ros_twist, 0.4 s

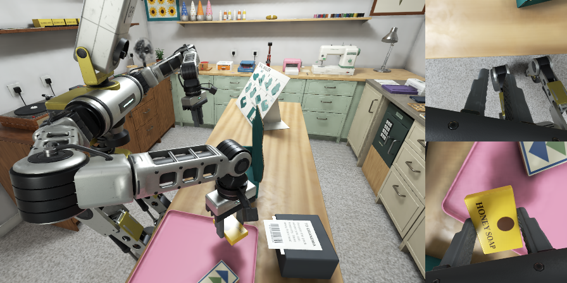R 469 -310 61, 0 0 -100, -78 -62 0, 51. L 330 130 136, 12 -6 -99, -42 -91 0, 20. Base. Camera 465 -660 514, -9 86 -51, 100 9 -2

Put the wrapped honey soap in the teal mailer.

right_twist: {linear: {x: -0.001, y: -0.001, z: 0.090}, angular: {x: 0.00, y: 0.00, z: 0.00}}
right_gripper: {position: 0.047}
left_twist: {linear: {x: 0.000, y: 0.000, z: 0.000}, angular: {x: 0.00, y: 0.00, z: 0.00}}
left_gripper: {position: 0.020}
cmd_vel: {linear: {x: 0.000, y: 0.000}, angular: {z: 0.000}}
